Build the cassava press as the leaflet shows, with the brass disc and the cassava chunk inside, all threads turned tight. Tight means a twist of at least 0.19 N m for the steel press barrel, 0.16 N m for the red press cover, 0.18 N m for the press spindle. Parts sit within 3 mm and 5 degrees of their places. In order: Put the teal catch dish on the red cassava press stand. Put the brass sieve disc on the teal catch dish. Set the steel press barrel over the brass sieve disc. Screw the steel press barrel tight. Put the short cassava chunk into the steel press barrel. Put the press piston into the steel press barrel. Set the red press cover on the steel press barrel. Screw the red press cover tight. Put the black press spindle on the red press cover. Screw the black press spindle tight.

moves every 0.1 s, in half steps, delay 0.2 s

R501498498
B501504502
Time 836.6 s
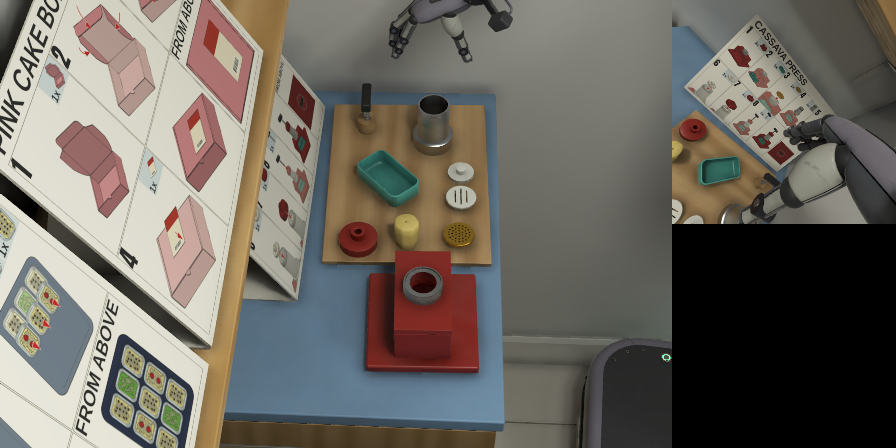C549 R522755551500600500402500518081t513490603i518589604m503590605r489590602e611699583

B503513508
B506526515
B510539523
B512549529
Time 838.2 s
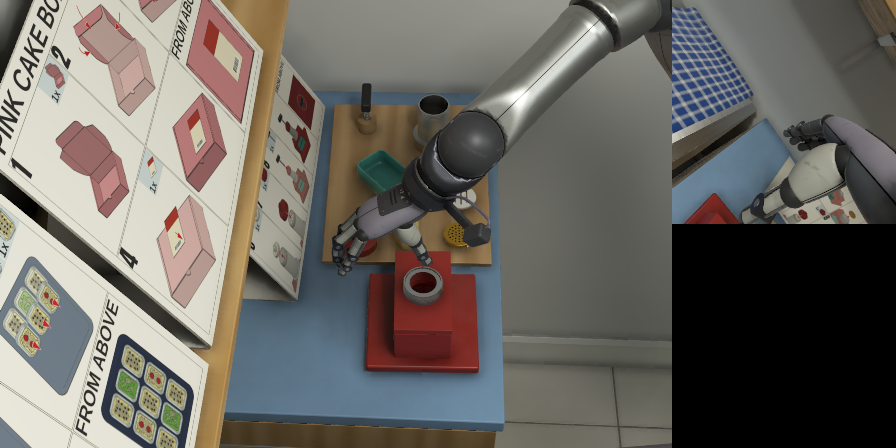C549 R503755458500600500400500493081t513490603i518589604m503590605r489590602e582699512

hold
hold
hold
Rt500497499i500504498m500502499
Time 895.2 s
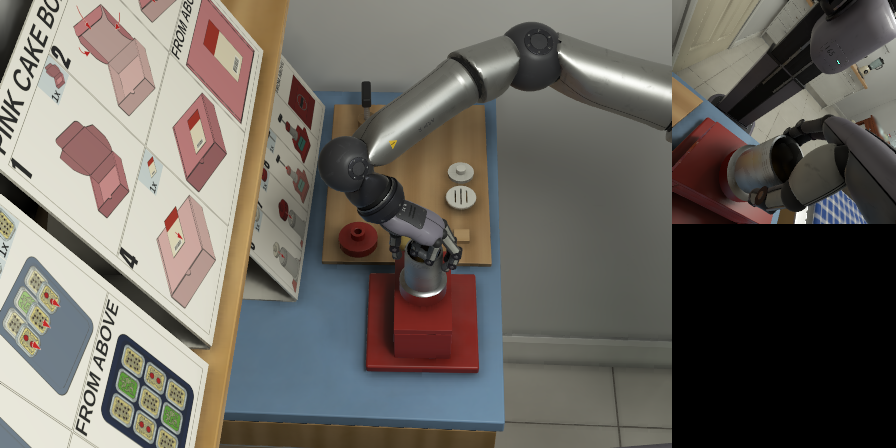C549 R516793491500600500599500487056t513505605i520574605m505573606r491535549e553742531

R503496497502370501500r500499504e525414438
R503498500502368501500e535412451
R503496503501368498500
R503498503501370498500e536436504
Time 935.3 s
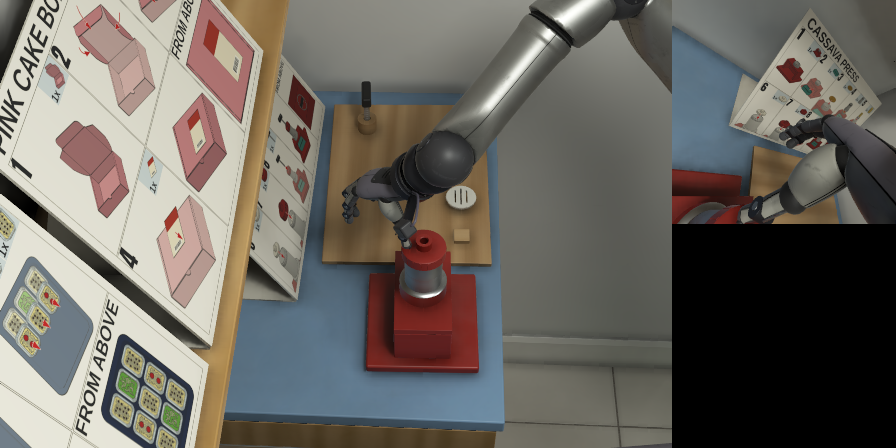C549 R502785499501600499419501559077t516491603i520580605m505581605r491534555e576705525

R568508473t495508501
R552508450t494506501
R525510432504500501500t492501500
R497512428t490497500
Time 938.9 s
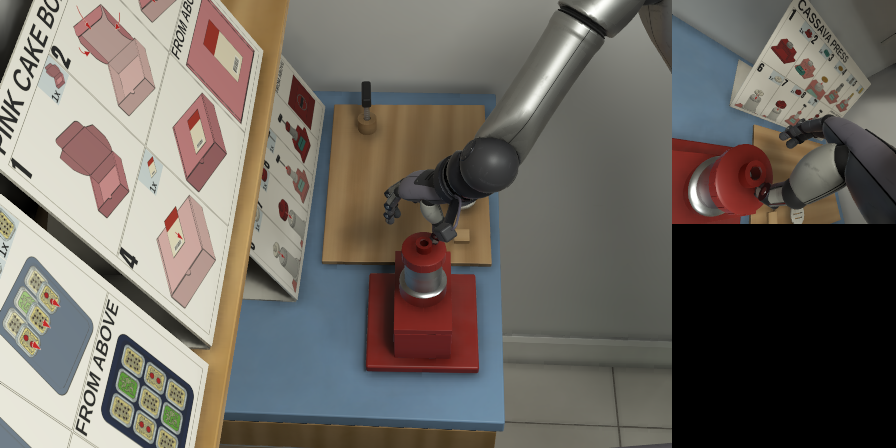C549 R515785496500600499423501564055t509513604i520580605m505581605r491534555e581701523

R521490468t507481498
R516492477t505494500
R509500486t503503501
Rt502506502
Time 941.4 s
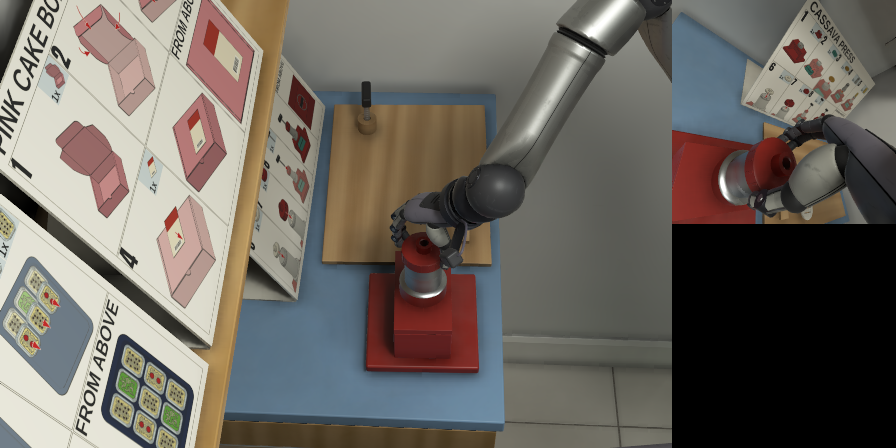C549 R517788490500600500423500564056t512504604i520572605m505573606r491534555e580701518

R500498500500538500500t501518499i499495500m500495499r500500497
R498498499500570500500t502523498i499491500m500491498
R498500499502602501500
R500500500502624501500t505524497i499489499m499488498r500500498
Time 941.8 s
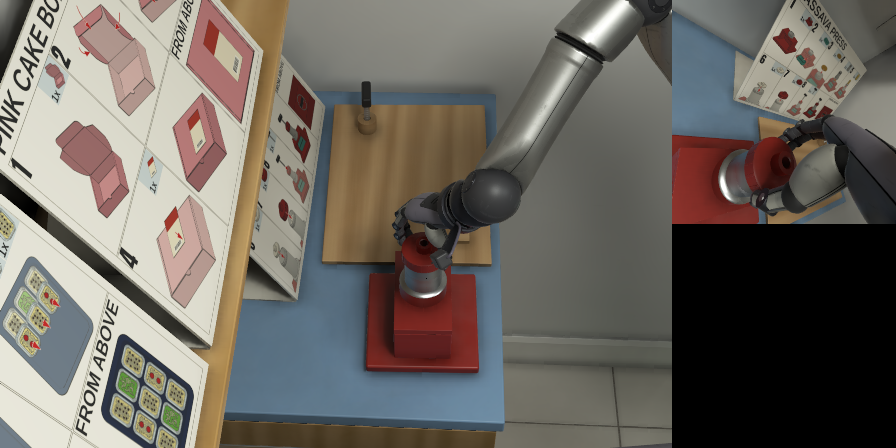C549 R517788490500600500434500575054t511506604i520572605m506573605r491534553e579701515

R500500500500626500500t508524497r500500498e455548442
R503498500500590500500r500500498
R501498498500548500500t513523497r500500498
Rt516523497i497490499r500501498
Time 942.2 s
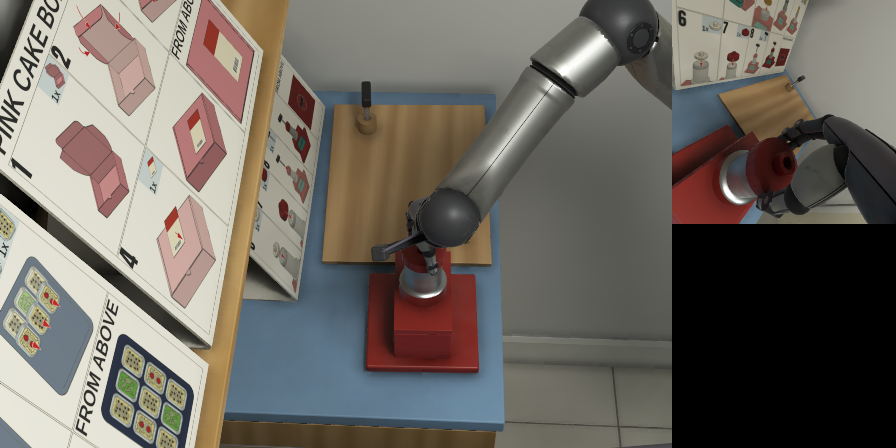C549 R516788490500600500496500600052t504507604i521571605m506572605r491534551e572707506

R498498499t518523497r500501498
Rt519522497i496488499r500501498
Rt514517500i497491500m499491499
R496498499500500500500t505506501i499497500m500497500r500500501
R496498499500494500500t499500500i500501500m500501500
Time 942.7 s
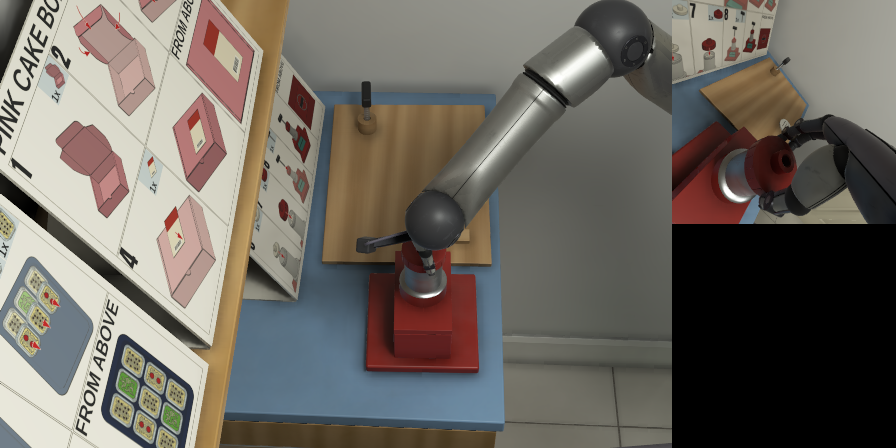C549 R517788490500600500507500600051t504508603i522572605m505572605r491535548e571710503

R496498499500474500500t499498500i500502500m500502500
R497498500500452500500t500497500i500503500m500503500
R500490500499444502500t501496500i500504500m501504500
R503480500499446502500t505491500i499507500m501509500r500499503
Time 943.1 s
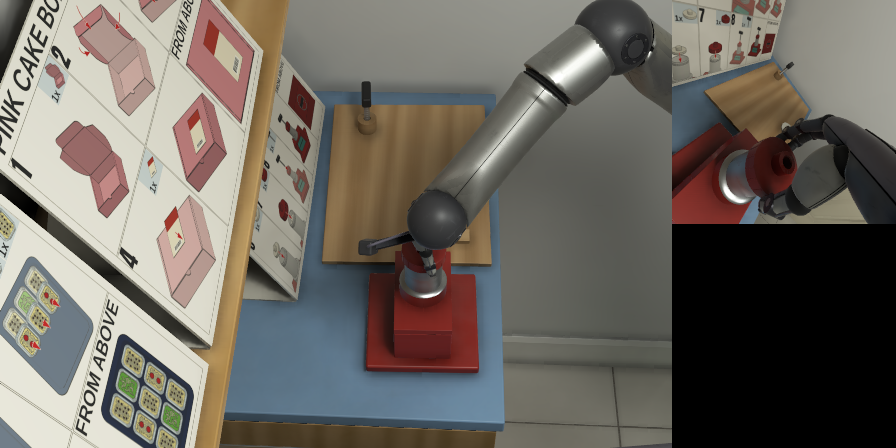C549 R516788490500600500499500600056t502505603i522573605m505574605r491535549e571709504

R503466500500450500500t507493501m500505500r500499504
R500458503500456500500t507495501i498503500r500499505
R497452526t505499501e530474535
R491454555500492500500t503501500i499500500r500500502e527480543
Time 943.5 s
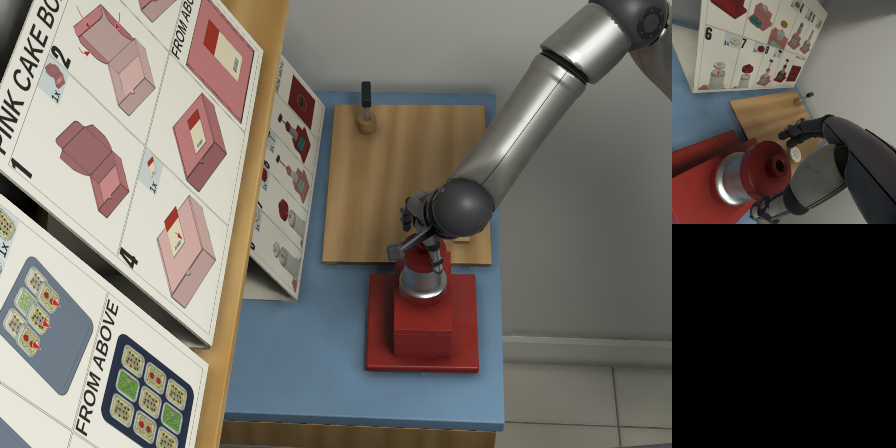C549 R516785490500600500467500595071t508497604i521580605m505581605r491534552e575705508

R485468591500508500500t502501500r500500501e516488552
R479488617500516500500r500500501e507498560
R477504631500518500500t501500500e500504562
R477516634500518500500
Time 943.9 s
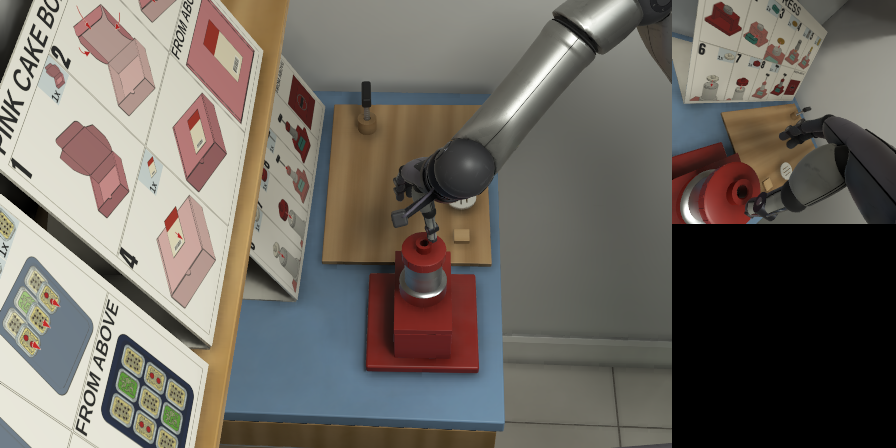C549 R514778501500600500462500593070t512498605i520580605m505581605r491534555e580701516

R477522634500518500500
R477526631502520501500
R477528631502520501500
R477530631502518501500
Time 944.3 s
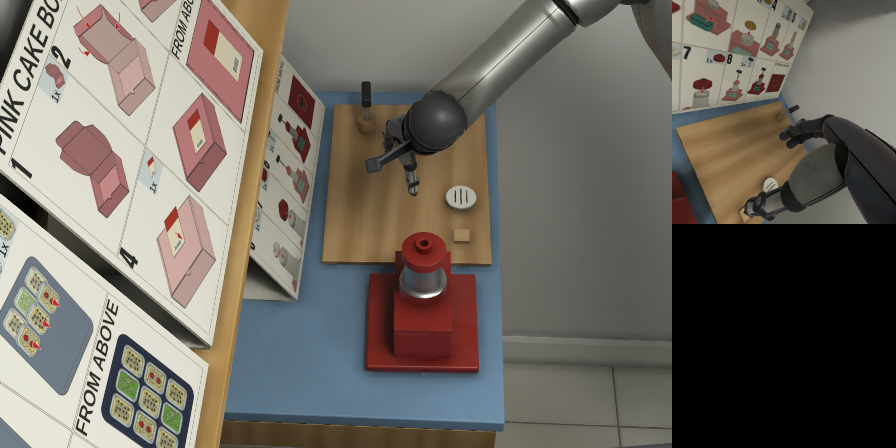C549 R510781524500600499473501596070t512498605i520580605m505581605r491534555e580702527

R477532631503518500500e482532547
R478534630501518498500e480536543
R478536630502518501500
R478538627502518501500
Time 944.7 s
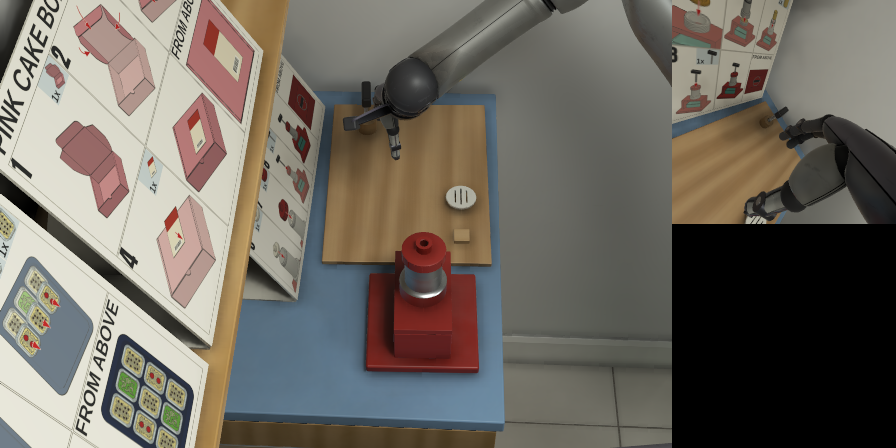C549 R506786547500600500484500599070t512498605i520580605m505581605r491534555e577707537

R478542627502518501500
R478544627502518501500
R478546624502518501500
R480548618502518501500
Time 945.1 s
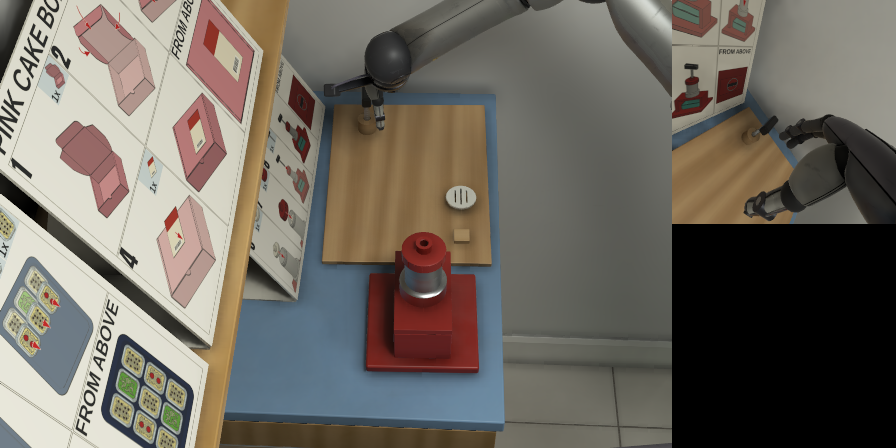C549 R503792566501600500493500600070t512498605i520580605m505581605r491534555e573715544

R485548597502514501500
R490544572502512501500
R494528539
hold
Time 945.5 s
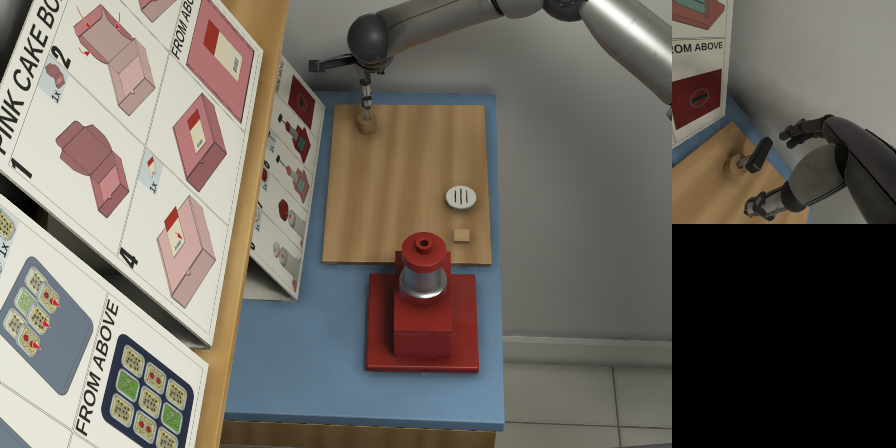C549 R499802589501600500504500600070t512498605i520580605m505581605r491534555e568727550

hold
hold
R501498498500500500500
R501498498
R502502501494498501500
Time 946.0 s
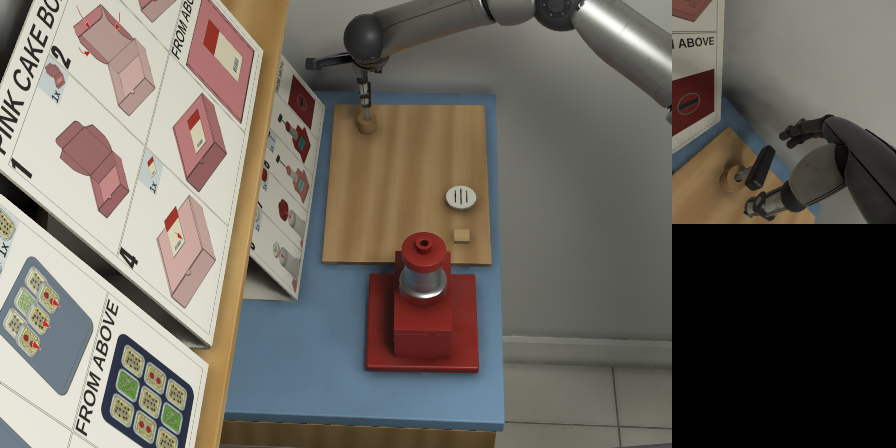C549 R498805592500600500506500600070t512498605i520580605m505581605r491534555e566732551

R502508510485492503500
R504516514477490502500
R504522514477490502500
R502526507483492502500
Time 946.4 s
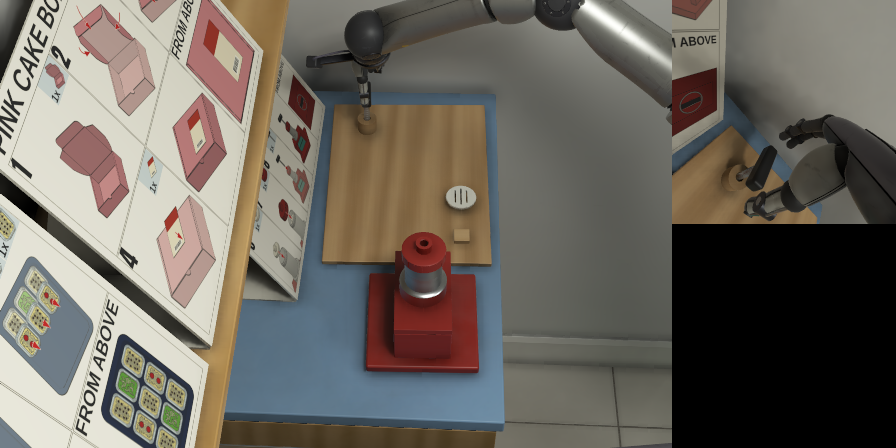C549 R498806593500600495504505600070t512498605i520580605m505581605r491534555e566733553

R500526500
R501522496
R503514497
hold
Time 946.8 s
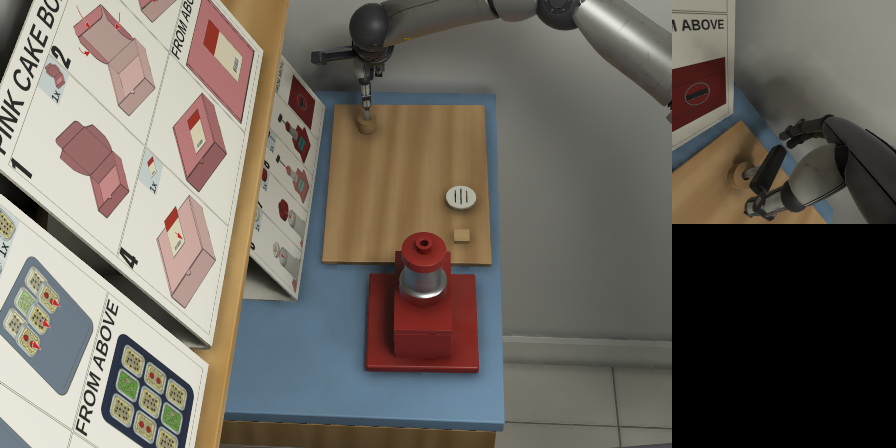C549 R498810594499599486500514599070t512498605i520580605m505581605r491534555e568736557

hold
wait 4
R501496496
hold
hold
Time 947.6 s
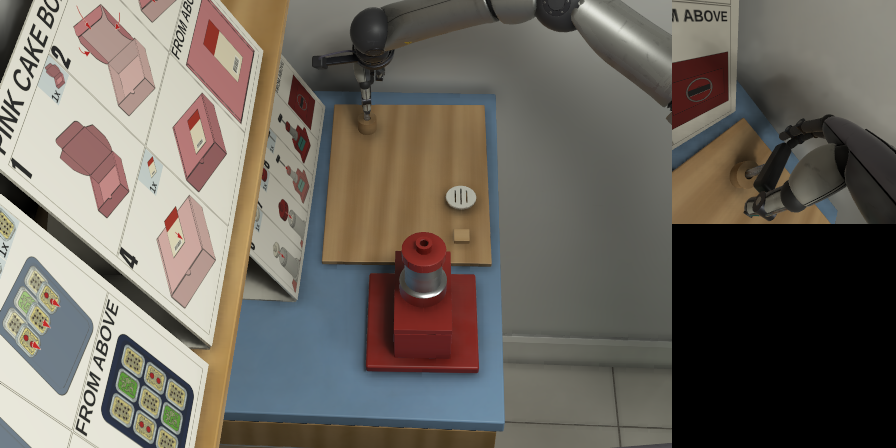C549 R498812594499599486500514599070t512498605i520580605m505581605r491534555e567737557

R501496498
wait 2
Rt500504500i500496500m500496500
Rt500512500i500488500m500488500
Rm500488500
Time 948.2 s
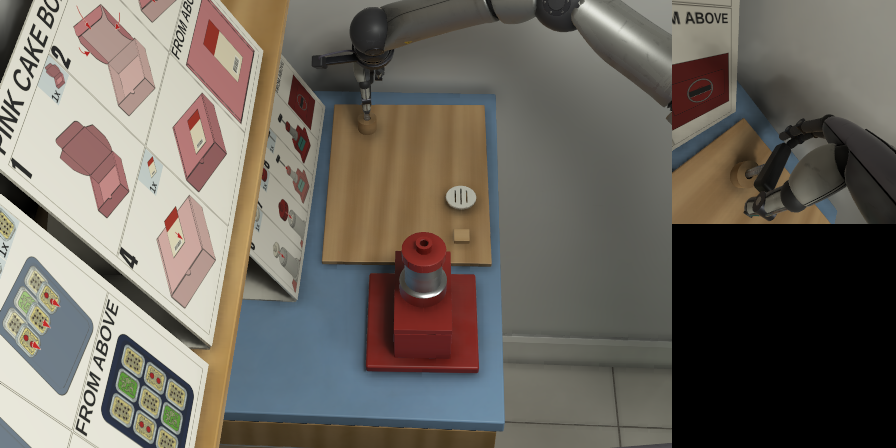C549 R498812594499599486500514599070t512498605i520580605m505581605r491534555e567737557

Rt500511500i500489500m500489500
Rt500502500i500501500m500500499
Rt501508500i499499500m500499499r500500498
Rt501514499i499497500m500496499
Ri499494500r500500497
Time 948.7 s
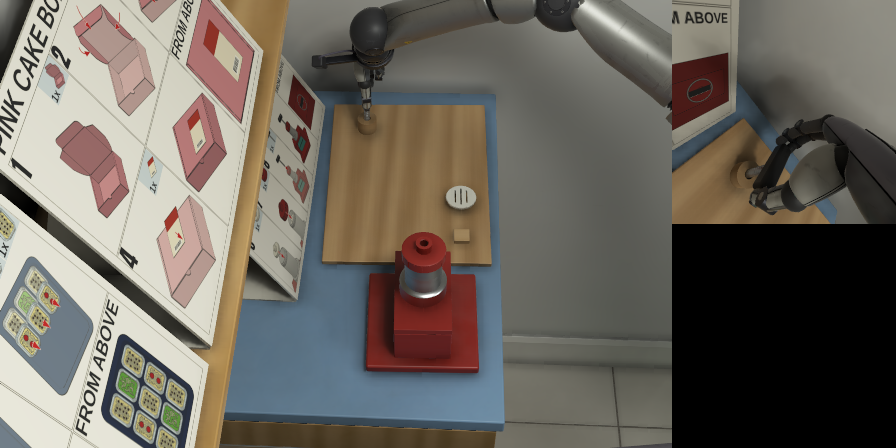C549 R498812594499599486500514599052t512506605i520571606m505571606r491534555e567737557

R501496498t500514499i500492499m500492499
R503490500t500514499i500491499m500491499r500500498
R503480500r500500498
R503468503r500500498
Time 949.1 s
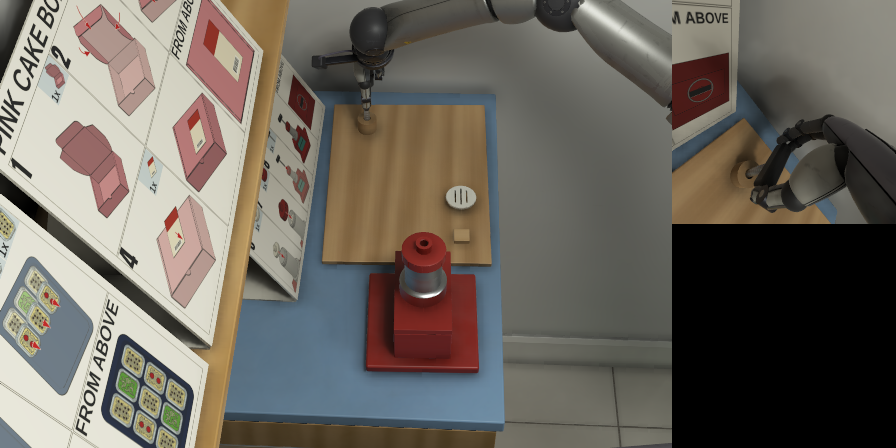C549 R498812594499599486500514599052t513508605i520572605m505572605r491534553e567737557

R502458504
R503452505r500501498e504482498
R503446500500498500500e508476496
R508440475503492500500
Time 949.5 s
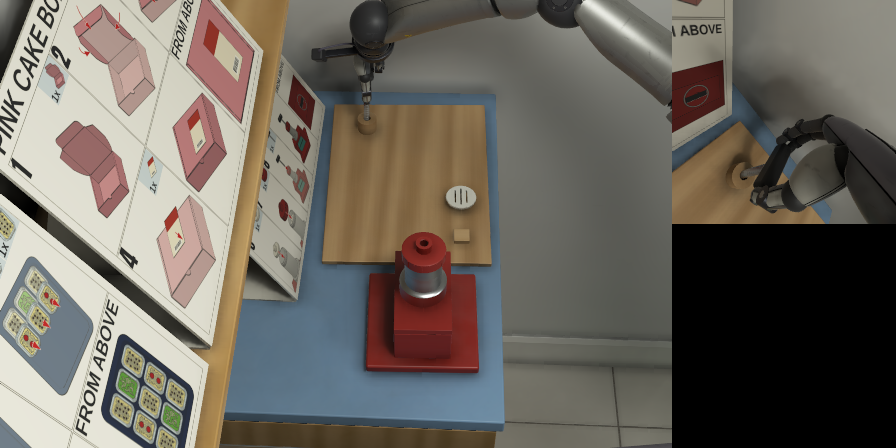C549 R498808594499599486500514599051t512507605i520571605m505571605r491534551e568736557

R511436442503482500500r500501498
R517432407504474501500
R522432386504470501500
R523436374504468501500
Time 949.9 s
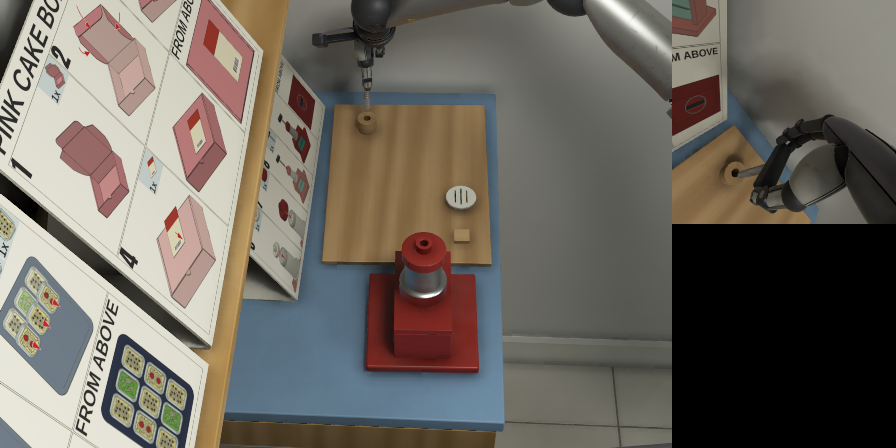C549 R498800593500599486497514599051t512507605i520571605m505571605r491535549e571729556

R526438371506466499500e541430469
R524442370504466498500e539436465
R526444368506466499500
R524446367504466501500
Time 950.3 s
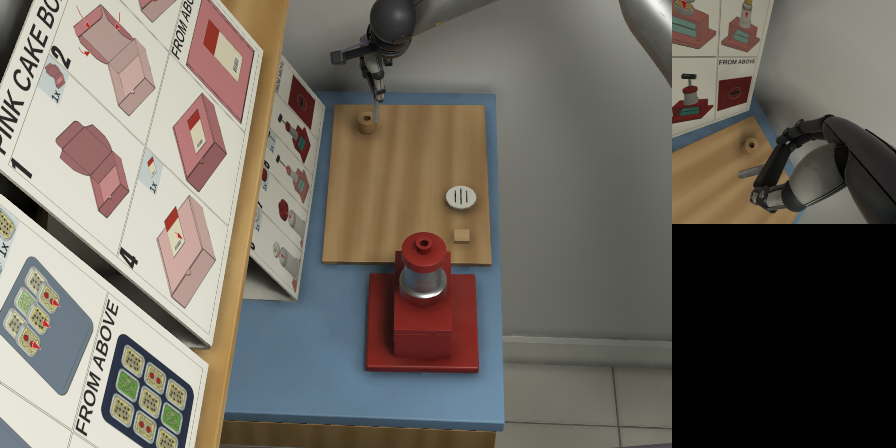C549 R502788572501599490477510597051t512507605i520571605m505571605r491535547e579716553

R525446365504466501500
R524448367503466500500
R525448365503466500500
R525450365503466503500e523466457
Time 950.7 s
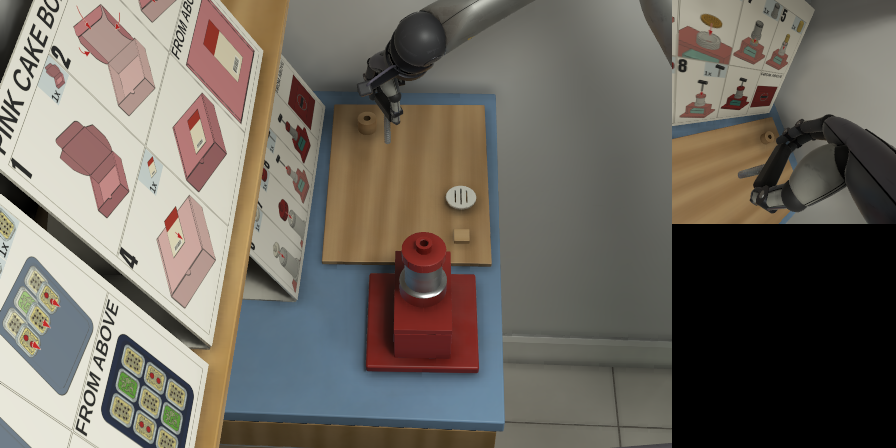C549 R506778549502600494458507590051t512507605i520571605m505571605r491535547e585706547

R525452365503466503500e521468453
R525454365503466503500
R524456364503466503500
R525460363503466503500
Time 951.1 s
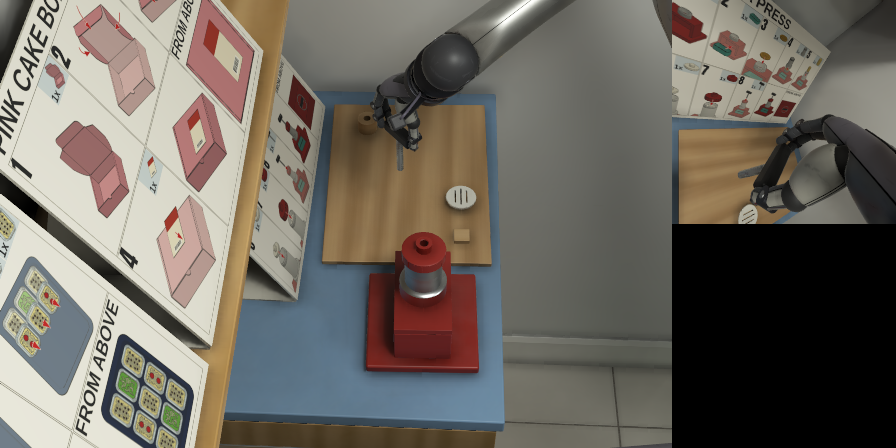C549 R510770527502600496441504580051t512507605i520571605m505571605r491535547e589700539

R525464365503466503500
R524476380503470503500
R520490400502476501500
R512502435500484503500e487502484
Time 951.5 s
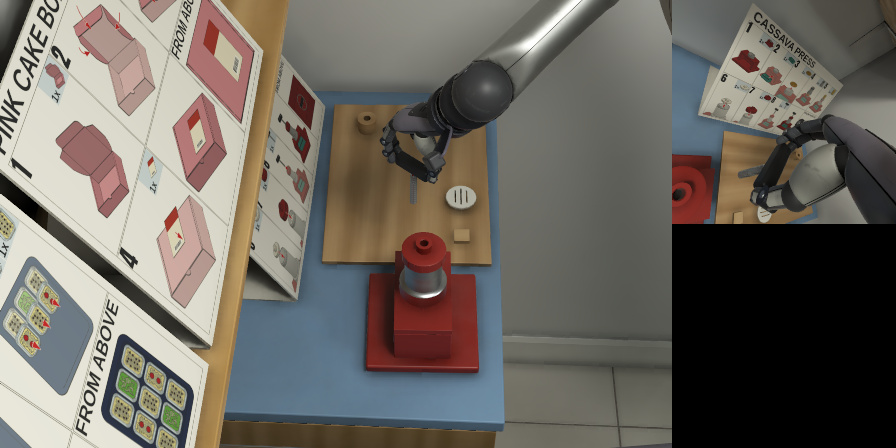C549 R514763504501600499426501567051t512507605i520571605m505571605r491535547e591697531

R505510468499492502500e486508501
Re490508510
hold
hold
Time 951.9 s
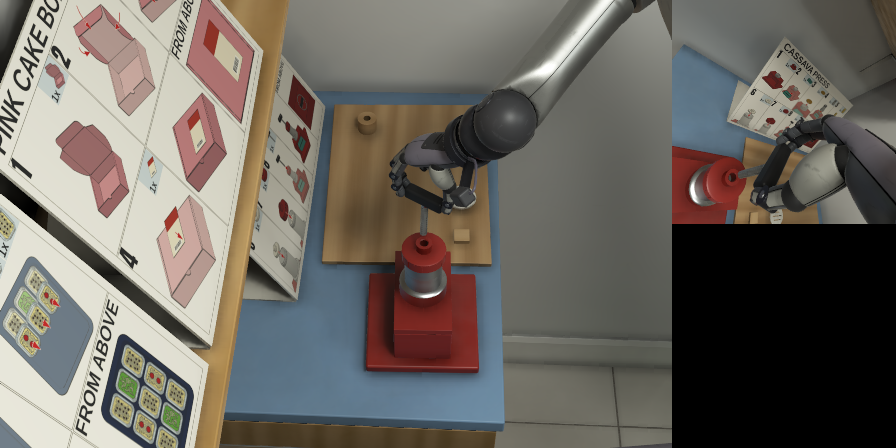C549 R517762491500600501418500558051t512507605i520571605m505571605r491535547e589697527

hold
hold
hold
R501500498
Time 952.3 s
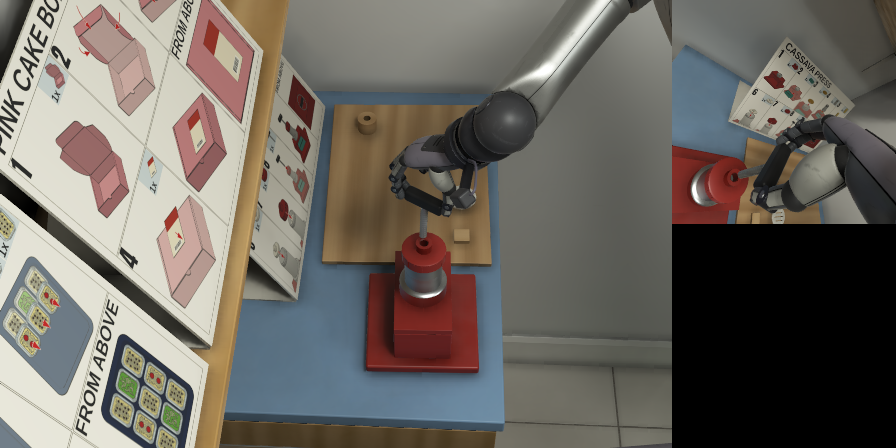C549 R517763491500600500418500558051t512507605i520571605m505571605r491535547e589697528

R501500498
Rt502515499i499493500r500501499
R501500498
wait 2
R503504497500498500500
R504508495
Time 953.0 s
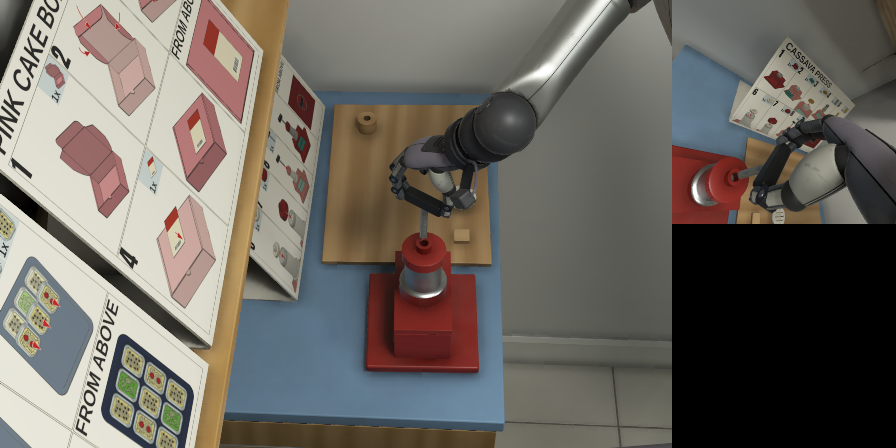C549 R517763491500600500418500558051t513507605i520571605m505571605r491536546e589697528

R502510494
R501508496t500515499
hold
hold
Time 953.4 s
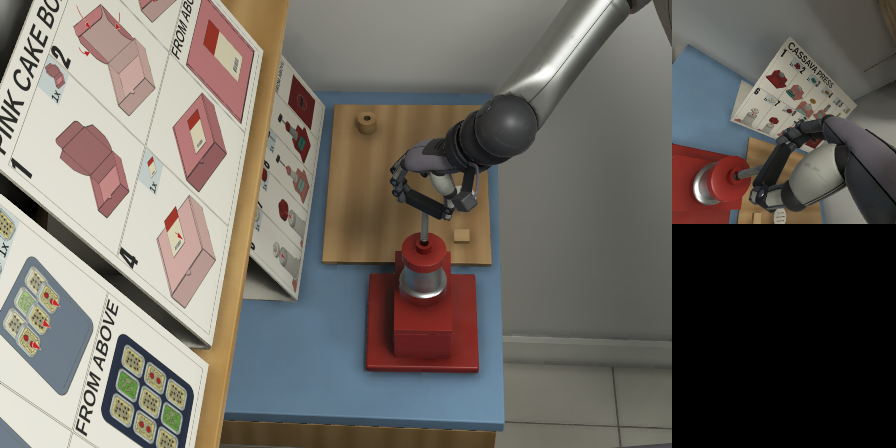C549 R517765490500600500418500557051t513507605i520571605m505571605r491536546e588697528

hold
R501500498
R501502498
R501504498
R501506498
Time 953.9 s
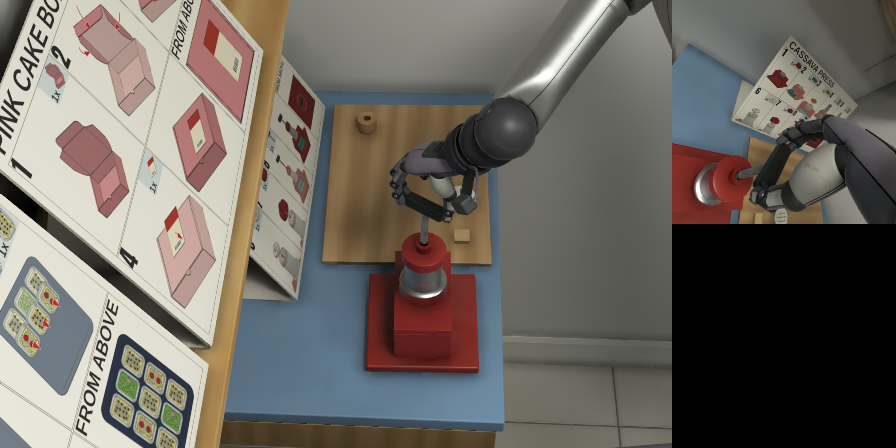C549 R517765490500600500418500557051t513507605i520571605m505571605r491536546e588697527

R501506498t499515498
R501506498
hold
hold
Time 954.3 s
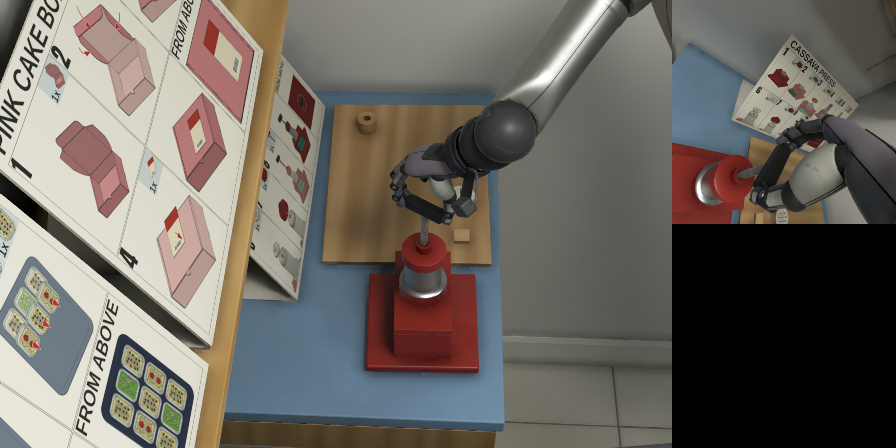C549 R517766490500600500418500557051t513507605i520571605m505571605r491536546e588697527

R501502498500506500500
R501502498500516500500
R501500498500528500500
R501500498501538498500
R501500498501544498500
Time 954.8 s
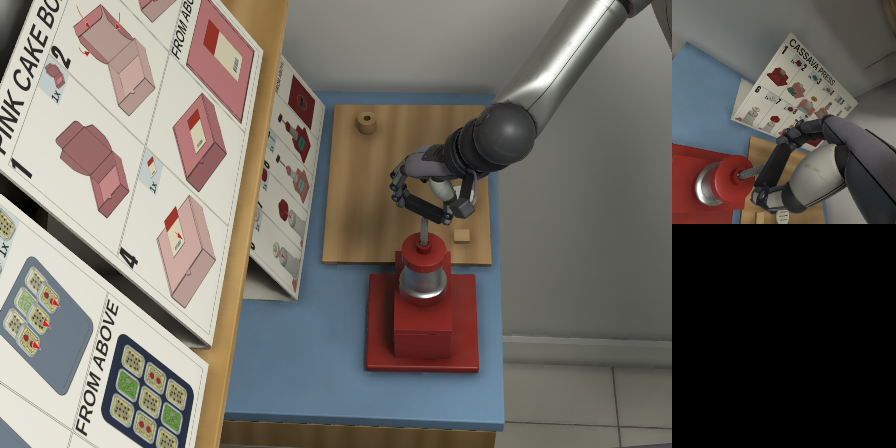C549 R517767490500600500419500558051t512507604i520571605m505571605r491536546e587697526

R501500498500544500500
R501500498500532500500
hold
hold
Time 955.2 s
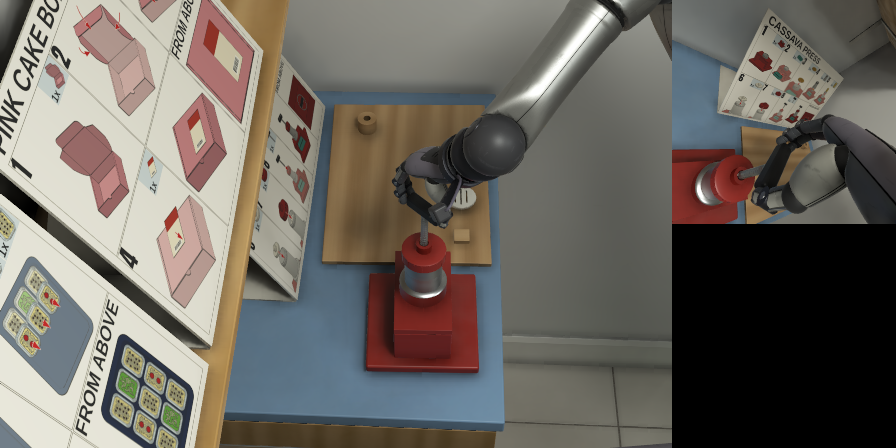C549 R517767490500600500436500577051t512507604i520571605m505571605r491536546e585698520

hold
Rt501511500i500494500m500494500
Rt500504500i500498500m500498500
Rt500499500i500501500m500501500
Rt500498500i500502500m500502500
Rt500497500i500503500m500503500
Rt500496500i500504500m500504500
R501500498t500492500i500508500m500508500r500499504
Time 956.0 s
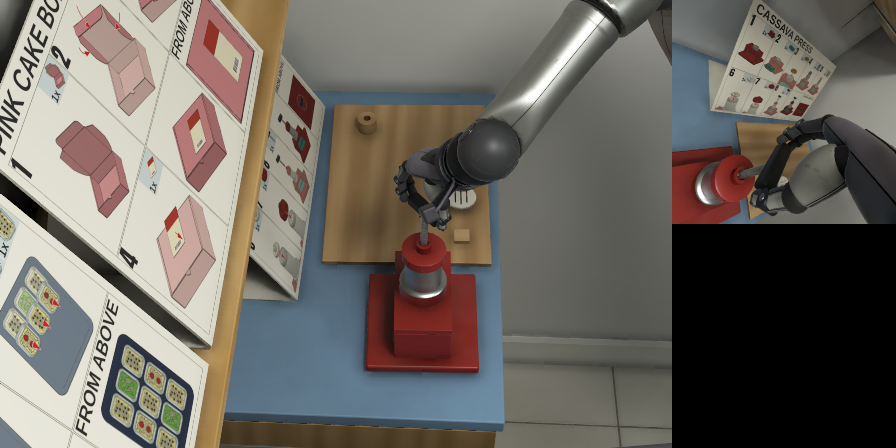C549 R517767490500600500442500581056t511505604i520573605m506574605r491536546e585698519

Rt501494500i500506500m500506500r500497505
Rr500498506
Rr500499505
R504498501r500500504
R511496515
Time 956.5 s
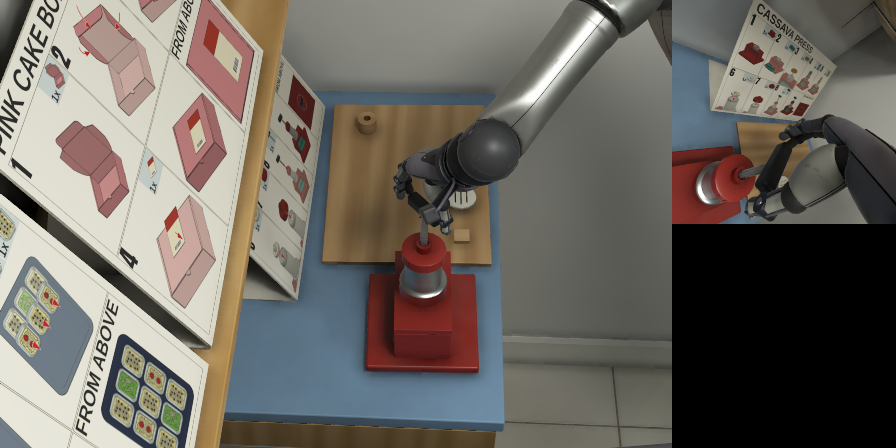C549 R517767490500600500442500581070t512498604i520580605m506580605r491534551e585698519

R518496528
R512496536r500500501
R499498533
R480498509500498500500
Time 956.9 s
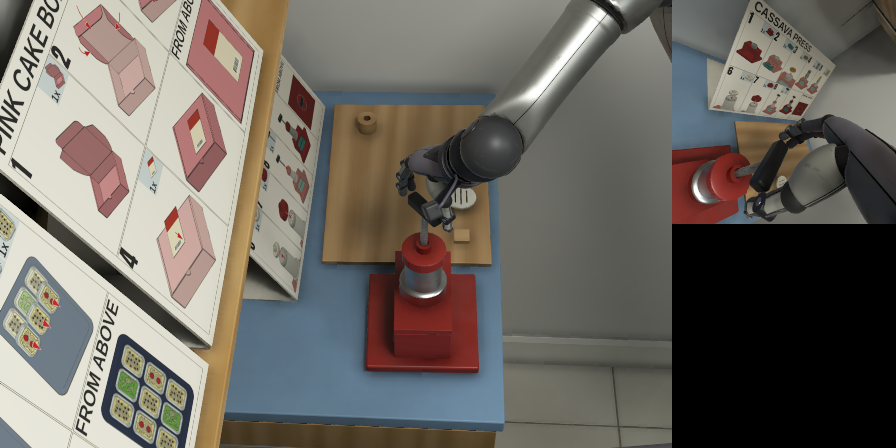C549 R518767491500600500442500581070t512498604i520580605m506581605r491534555e586697520

R464500484500494500500
R453500469500490500500
R446502474502488501500
R444502493502488501500t502501501e470516486
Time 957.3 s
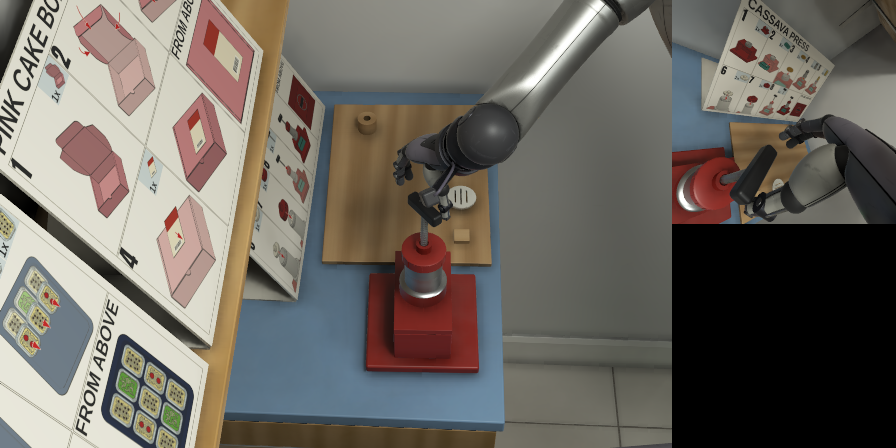C549 R516767495500600500441500580070t511498604i520580605m506581605r491534555e585698522

R447500511500488500500t503501501e476514498
R457500530500488500500t503502501
R471500541500488500500t503503501
R492500548499488502500t501504500
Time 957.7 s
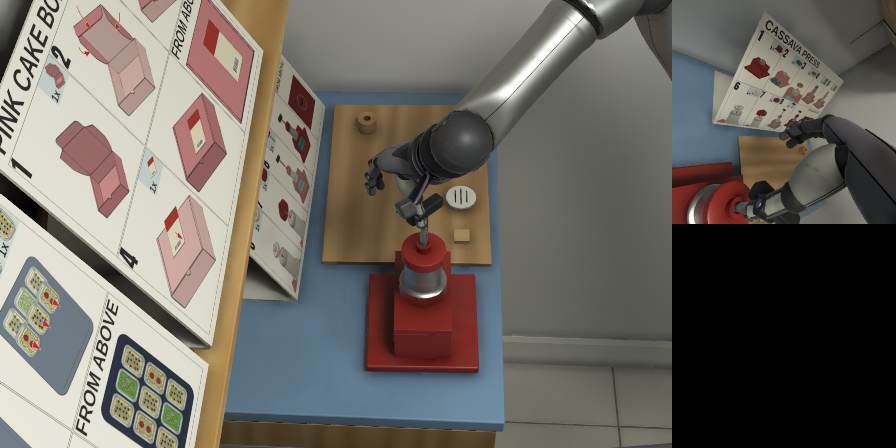C549 R507767493500600500435500576072t512496604i520580605m506581605r491534555e580701520

R513500547499488502500t500504500
R532500537500488500500t499504500
R543500523500488500500t498502500
R550500502500488500500t497501500
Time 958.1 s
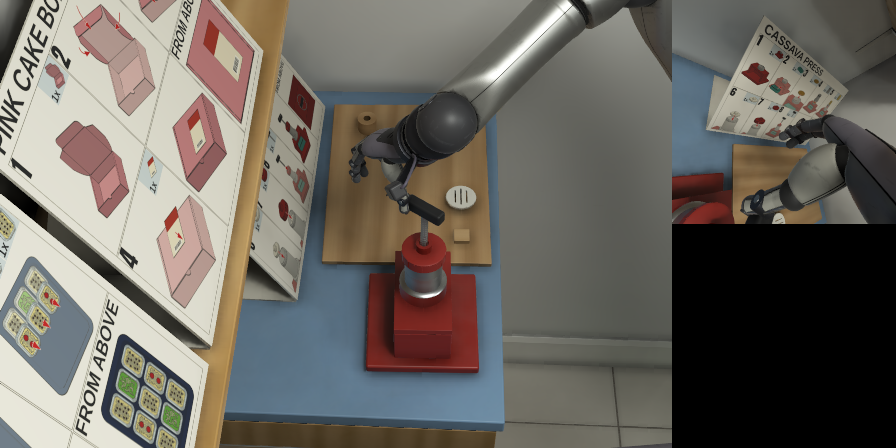C549 R504767500500600500430500571070t515498605i520580605m506581605r491534556e580701526

R551500485500488500500t496499500
R542500465500488500500t496498500
R529500452500488500500
R509500442500488500500t498496499
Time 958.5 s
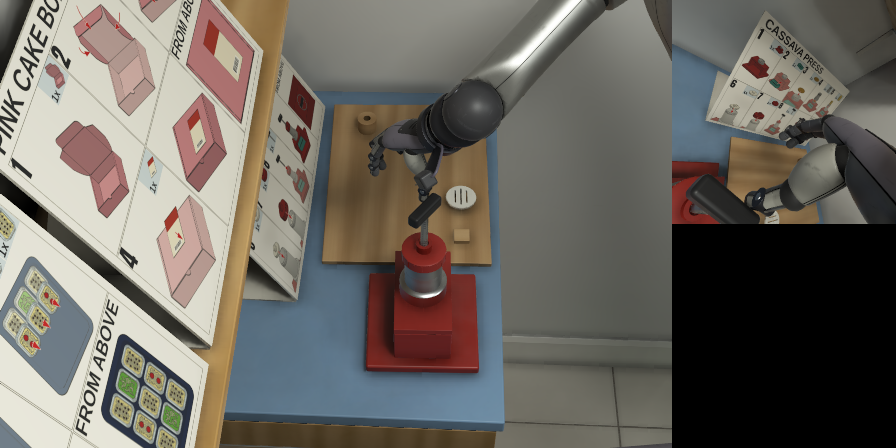C549 R511767503500600500425500566066t514502605i520580605m506581605r491534556e586699531

R490500443500490500500t499496499
R471500450500490500500t501496499
R457500462500488500500t502496500
R447500482500488500500t504498500
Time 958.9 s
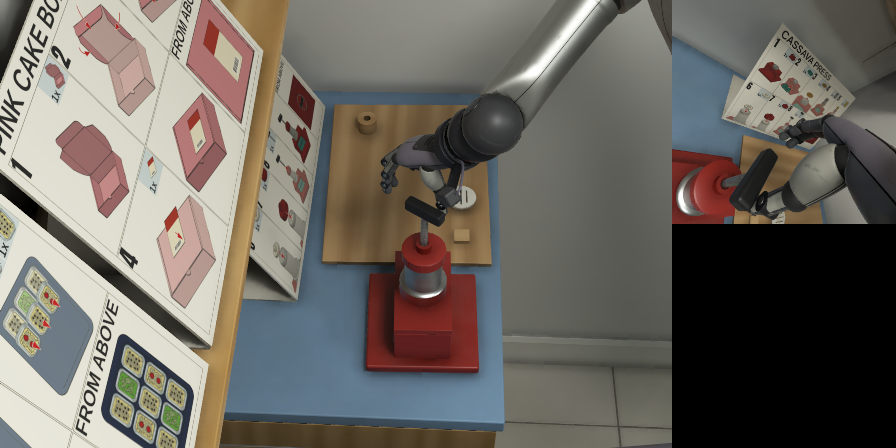C549 R514768495500600500420500561068t509500604i520580605m506581605r491534556e586698529

R445500501500488500500
R454502522500488500500t504502501
R465502536500488500500t503503501e493510521
R486500545502488501500t502504501e507504532
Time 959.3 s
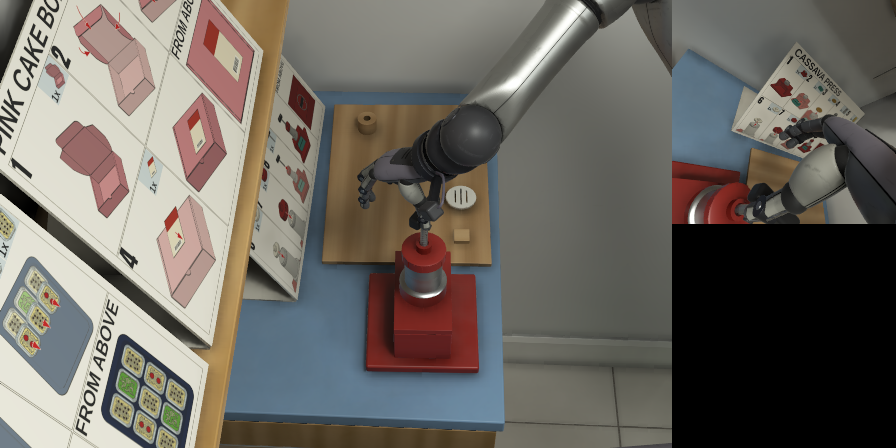C549 R506768490500600500416500555074t511494604i520580605m506581605r491534556e580701526

R503500547502488501500t500505501e518498541
R524500540500488500500t499505500e527494546
R539500532500488500500t497504500e534492544
R549500512500488500500
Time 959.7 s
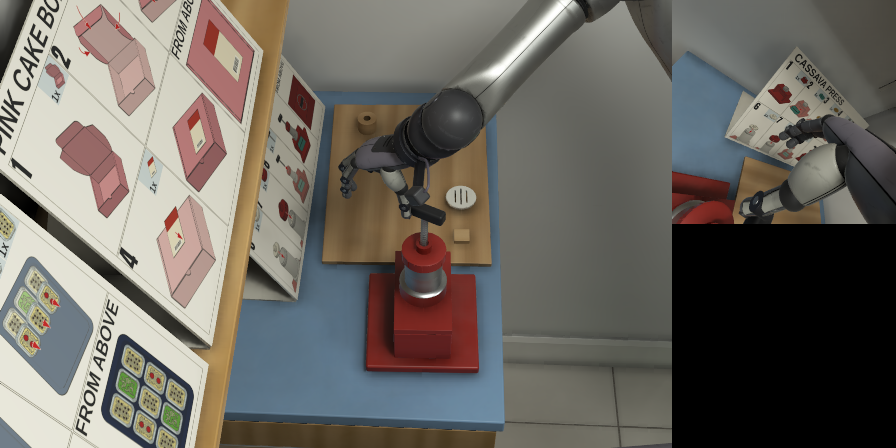C549 R502768497500600500413500549072t516496604i520580605m506581605r491534556e580703531

R552500494500488500500t496500500
R547500471500488500500t496498500
R537500455500488500500
R519500446500488500500t498496499
